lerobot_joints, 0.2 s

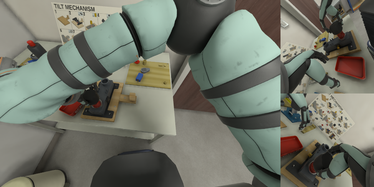R joints 132 10 -86 95 118 -115 164, 413 154 127, 1 0 -100, 97 -24 1, 46, tips 12 9 104, 20 68 105, 6 67 105. L joints 83 103 -70 111 146 -62 -34, 481 317 110, 0 0 -100, -39 92 0, 65, tips 13 -1 105, 20 -78 106, 5 -78 105. Torso joints 135. Base. Head -6 42. Camera 216 -6 440, 53 -8 -85, -10 -99 3
{"right_j1.pos": 132.2, "right_j2.pos": 9.9, "right_j3.pos": -86.0, "right_j4.pos": 94.6, "right_j5.pos": 118.4, "right_j6.pos": -114.9, "right_j7.pos": 163.9, "right_grip.pos": 57, "right_thumb_x.pos": 12.3, "right_thumb_y.pos": 9.2, "right_thumb_z.pos": 104.5, "right_index_x.pos": 20.1, "right_index_y.pos": 67.6, "right_index_z.pos": 105.1, "right_middle_x.pos": 5.5, "right_middle_y.pos": 67.5, "right_middle_z.pos": 105.3, "left_j1.pos": 82.8, "left_j2.pos": 102.7, "left_j3.pos": -70.3, "left_j4.pos": 111.3, "left_j5.pos": 146.2, "left_j6.pos": -61.6, "left_j7.pos": -33.5, "left_grip.pos": 80, "left_thumb_x.pos": 12.7, "left_thumb_y.pos": -0.8, "left_thumb_z.pos": 104.6, "left_index_x.pos": 19.9, "left_index_y.pos": -78.1, "left_index_z.pos": 105.5, "left_middle_x.pos": 5.5, "left_middle_y.pos": -77.9, "left_middle_z.pos": 105.4, "t1.pos": 135.3, "forward.pos": 0.0, "left.pos": 0.0, "turn_left.pos": 0.0, "pan.pos": -6.1, "tilt.pos": 42.0}

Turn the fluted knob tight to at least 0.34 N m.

{"right_j1.pos": 131.1, "right_j2.pos": 10.7, "right_j3.pos": -85.1, "right_j4.pos": 95.7, "right_j5.pos": 116.4, "right_j6.pos": -114.5, "right_j7.pos": 161.5, "right_grip.pos": 40, "right_thumb_x.pos": 12.3, "right_thumb_y.pos": 11.2, "right_thumb_z.pos": 104.5, "right_index_x.pos": 20.7, "right_index_y.pos": 66.7, "right_index_z.pos": 105.1, "right_middle_x.pos": 5.5, "right_middle_y.pos": 66.5, "right_middle_z.pos": 105.3, "left_j1.pos": 82.8, "left_j2.pos": 102.7, "left_j3.pos": -70.3, "left_j4.pos": 111.3, "left_j5.pos": 146.2, "left_j6.pos": -61.6, "left_j7.pos": -33.5, "left_grip.pos": 81, "left_thumb_x.pos": 12.7, "left_thumb_y.pos": -0.6, "left_thumb_z.pos": 104.2, "left_index_x.pos": 19.8, "left_index_y.pos": -78.1, "left_index_z.pos": 105.5, "left_middle_x.pos": 5.4, "left_middle_y.pos": -78.1, "left_middle_z.pos": 105.4, "t1.pos": 135.3, "forward.pos": 0.0, "left.pos": 0.0, "turn_left.pos": 0.0, "pan.pos": -6.0, "tilt.pos": 42.0}
